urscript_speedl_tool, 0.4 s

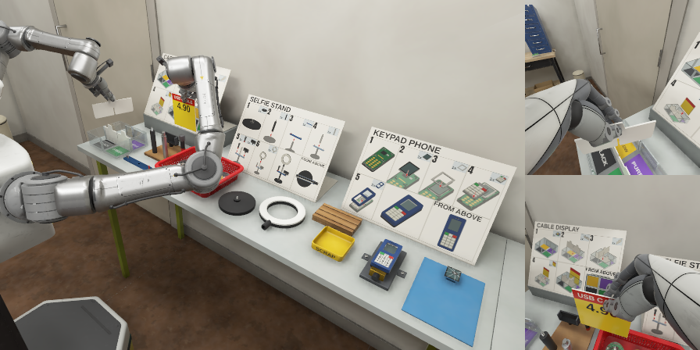R -257 429 1219, -38 83 39, 61 -9 79, 0, tips 17 43 134, 25 57 135, 7 57 135, -11 47 60. L -592 482 1345, 31 86 40, 68 8 -72, 0, tips 17 -42 134, 26 -56 135, 7 -57 135, -11 -47 60. Base. Camera 705, 3 52 85, 100 -5 0

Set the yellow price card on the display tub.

speedl(in_tool([-0.001, 0.000, 0.000, 0.00, 0.00, 0.00]), a=5) # right
rq_move(255) # right
set_thumb([0.000, 0.000, 0.000]) # right
set_index([0.000, 0.000, 0.000]) # right
set_middle([0.000, 0.000, 0.000]) # right
set_ring([0.000, 0.000, 0.000]) # right
speedl(in_tool([-0.059, -0.020, 0.109, 0.23, -0.08, -0.52]), a=5) # left
rq_move(255) # left
set_thumb([0.000, 0.000, 0.000]) # left
set_index([0.000, 0.000, 0.000]) # left
set_middle([0.000, 0.000, 0.000]) # left
set_ring([0.000, 0.000, 0.000]) # left
set_base([0.000, 0.000, 0.000])
